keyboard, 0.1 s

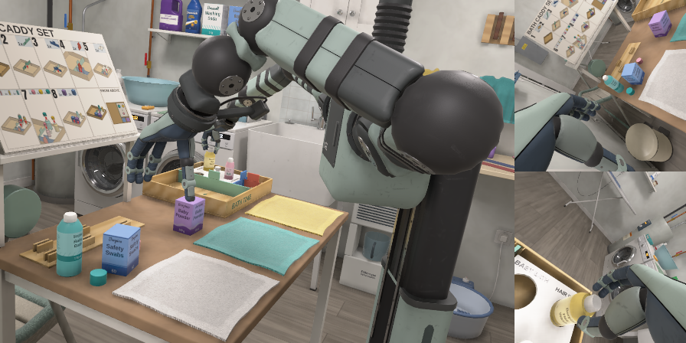R -128 357 1616, -1 100 8, -74 -6 67, 38, tips 13 14 104, 20 65 106, 5 65 105, -8 34 55. L -106 195 613, 0 100 0, 77 0 -63, 81, tips 13 10 103, 18 -89 104, 3 -89 105, -11 -90 102. Base. Camera 480, 3 25 97, 99 -12 0

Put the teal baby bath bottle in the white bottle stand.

R> a1 r5 x1
